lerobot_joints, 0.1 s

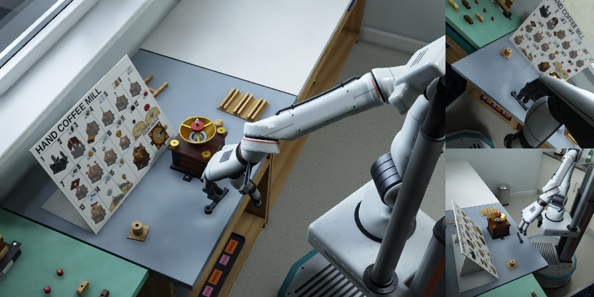R joints -59 -9 125 -40 59 26, 316 333 85, -15 -24 -96, 87 43 -24, 96, tips 21 9 177, 33 125 178, 9 127 178, -14 57 94, -31 55 84. Torso joints 346. Base. Camera -442 979 1389, 52 -42 -74, -63 -78 -1
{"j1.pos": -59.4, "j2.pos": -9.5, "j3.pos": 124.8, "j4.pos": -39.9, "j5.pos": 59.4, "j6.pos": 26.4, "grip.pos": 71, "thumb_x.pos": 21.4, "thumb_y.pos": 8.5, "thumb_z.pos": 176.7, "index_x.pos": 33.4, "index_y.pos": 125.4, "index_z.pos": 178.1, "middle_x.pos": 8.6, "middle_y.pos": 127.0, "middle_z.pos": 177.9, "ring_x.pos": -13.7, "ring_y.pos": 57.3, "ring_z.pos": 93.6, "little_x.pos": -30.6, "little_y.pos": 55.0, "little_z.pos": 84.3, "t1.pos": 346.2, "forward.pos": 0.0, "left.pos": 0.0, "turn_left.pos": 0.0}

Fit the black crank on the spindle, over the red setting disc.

{"j1.pos": -58.8, "j2.pos": -9.8, "j3.pos": 125.3, "j4.pos": -39.6, "j5.pos": 55.5, "j6.pos": 27.6, "grip.pos": 56, "thumb_x.pos": 21.4, "thumb_y.pos": 19.4, "thumb_z.pos": 176.7, "index_x.pos": 33.4, "index_y.pos": 113.6, "index_z.pos": 178.1, "middle_x.pos": 8.6, "middle_y.pos": 115.1, "middle_z.pos": 177.9, "ring_x.pos": -13.7, "ring_y.pos": 57.2, "ring_z.pos": 93.5, "little_x.pos": -30.0, "little_y.pos": 55.0, "little_z.pos": 83.5, "t1.pos": 346.1, "forward.pos": 0.0, "left.pos": 0.0, "turn_left.pos": 0.0}
